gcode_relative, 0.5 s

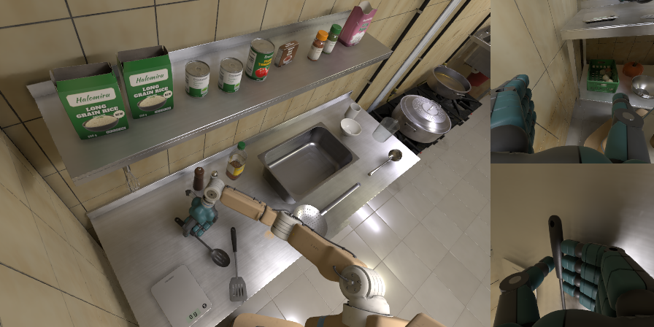R 598 -469 902, 21 33 -92, -49 -78 -39, 13, tips 0 -48 181, 43 -9 168, 14 -9 168, -14 -9 168, -43 -9 168. L 229 222 828, 79 -43 -43, -52 -84 -12, 156, tips 0 97 180, 43 -93 183, 14 -93 183, -14 -93 183, -43 -93 183. Camera 515 -16 2130, -7 -58 -81, -97 -15 18

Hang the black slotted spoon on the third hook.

T1 G91 G1 X34.7 Y-14.2 Z107.0 A-0.1 B-8.6 C-3.6 S0.6
T1 M100 (index) 0.0 -3.3 -1.5
T1 M100 (middle) 0.0 -3.3 -1.5
T1 M100 (ring) 0.0 -2.7 -1.5
T1 M100 (little) 0.0 -3.3 -1.5
T2 G91 G1 X-0.5 Y0.6 Z0.1
